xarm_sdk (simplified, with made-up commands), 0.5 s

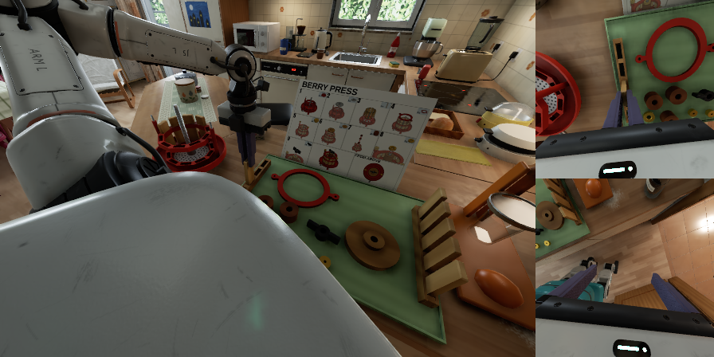R 330 -280 347, 0 0 -100, 0 -100 0, 128. L 299 474 118, 0 0 -100, 52 -85 1, 11. Base. Head 58 44. Camera 114 70 471, 38 61 -69, 85 -53 0
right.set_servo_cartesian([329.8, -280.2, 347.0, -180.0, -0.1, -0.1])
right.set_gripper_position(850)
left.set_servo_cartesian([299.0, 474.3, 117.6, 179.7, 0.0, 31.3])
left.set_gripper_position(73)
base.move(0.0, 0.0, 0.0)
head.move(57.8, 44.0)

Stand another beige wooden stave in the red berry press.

right.set_servo_cartesian([329.6, -280.4, 347.0, -180.0, -0.1, -0.1])
left.set_servo_cartesian([288.2, 487.5, 178.0, 179.7, -0.1, 33.9])
left.set_gripper_position(0)
head.move(57.7, 44.0)
